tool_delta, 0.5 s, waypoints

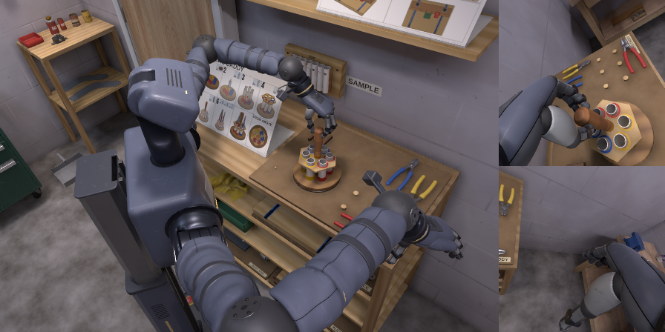R 290 698 421, 0 100 0, 96 0 27, 96, tips 15 -12 123, 21 106 124, 4 106 125, -13 107 122, -28 104 102. L 155 784 929, -1 100 0, -87 0 49, 23, tips 16 -28 124, 24 -66 126, 5 -66 125, -10 -41 57, -22 -41 51. Base. Camera 1004, -6 70 71, 100 9 0

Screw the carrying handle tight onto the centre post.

R500500500 L501499500500499598486t500486496i499508498m500507497r500498499l500499499 B500500500
